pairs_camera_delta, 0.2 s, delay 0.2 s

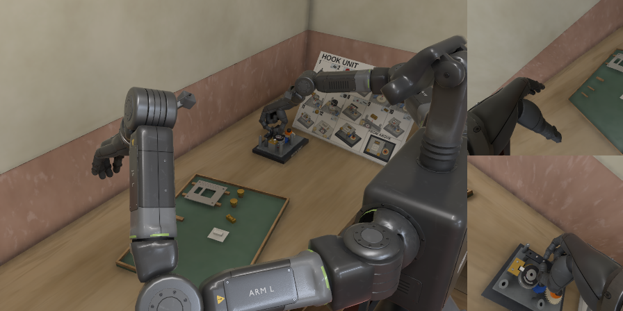R 135 -83 1549, -4 90 43, -83 -27 48, 3, tips 19 33 107, 19 57 109, 7 45 63, -10 43 56, -22 42 51. L -202 48 877, 1 84 55, 78 34 -53, 96, tips 15 12 123, 21 -106 124, 4 -106 125, -13 -107 122, -28 -104 102. Base. Camera 845, -1 -84 -55

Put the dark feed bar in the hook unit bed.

R: position x=-1 y=+3 z=+1 rotation rx=-3.1 ry=-2.8 rz=+0.3 grip=-3 thumb thumb_x=+0 thumb_y=+8 thumb_z=-4 index index_x=+1 index_y=-8 index_z=-4 middle middle_x=+0 middle_y=+0 middle_z=+0 ring ring_x=+0 ring_y=+0 ring_z=+0 little little_x=+0 little_y=+0 little_z=+0 | L: position x=+0 y=+0 z=+0 | base forward=+0 left=+0 turn_left=+0.0
